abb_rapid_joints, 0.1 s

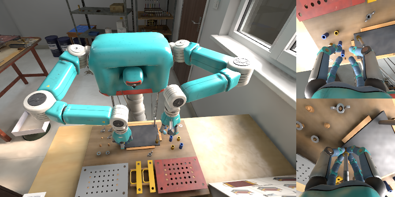R joints 78 33 -78 102 81 -87 -5, 396 -76 44, -4 -5 -100, 0 100 -5, 10, tips 0 -12 123, 12 0 122, 0 12 123, -12 0 123. L joints 88 52 -80 116 -88 81 22, 397 146 119, 0 0 -100, 50 -87 0, 28, tips 0 20 123, 21 0 123, 0 -21 123, -20 0 123. Torso joints 377. Base. Camera 767 -1 671, -73 10 -67, 12 99 1
T_ROB_R: MoveAbsJ [78.1,32.5,-77.7,102.4,81.3,-86.8,-5.0], vmax, fine, tool0;
T_ROB_R: g_MoveTo 10.4;
T_ROB_R: Set_thumb [0.0,-11.6,122.6];
T_ROB_R: Set_index [12.1,0.0,122.5];
T_ROB_R: Set_middle [0.0,12.2,122.7];
T_ROB_R: Set_ring [-11.8,0.0,122.6];
T_ROB_L: MoveAbsJ [87.8,51.6,-80.4,115.9,-88.5,80.7,22.0], vmax, fine, tool0;
T_ROB_L: g_MoveTo 27.7;
T_ROB_L: Set_thumb [0.0,20.5,122.9];
T_ROB_L: Set_index [20.9,0.0,123.5];
T_ROB_L: Set_middle [0.0,-20.7,123.4];
T_ROB_L: Set_ring [-20.4,0.0,123.2];
Set_torso [377.1];
Set_base [0.0,0.0,0.0];

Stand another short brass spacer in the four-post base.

T_ROB_R: MoveAbsJ [78.3,32.7,-77.5,102.5,81.5,-87.0,-5.0], vmax, fine, tool0;
T_ROB_R: g_MoveTo 0.0;
T_ROB_R: Set_thumb [0.0,-1.1,117.0];
T_ROB_R: Set_index [-2.7,0.0,114.1];
T_ROB_R: Set_middle [0.0,-3.2,113.9];
T_ROB_R: Set_ring [3.2,0.0,113.9];
T_ROB_L: MoveAbsJ [84.5,58.1,-82.3,118.9,-91.0,78.1,18.0], vmax, fine, tool0;
T_ROB_L: g_MoveTo 28.3;
T_ROB_L: Set_thumb [0.0,21.0,123.4];
T_ROB_L: Set_index [21.6,0.0,123.5];
T_ROB_L: Set_middle [0.0,-21.2,123.4];
T_ROB_L: Set_ring [-20.5,0.0,123.2];
Set_torso [374.9];
Set_base [0.1,0.0,0.0];
